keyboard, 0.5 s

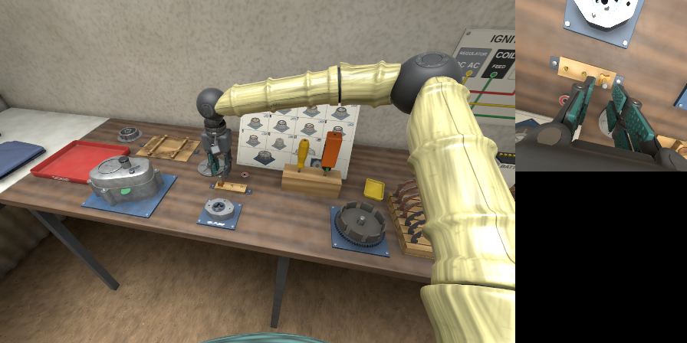R -124 496 586, 0 100 -1, -98 0 20, 30. Base. Camera 571, 0 65 76, 100 0 0

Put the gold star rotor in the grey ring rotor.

> f17 w1
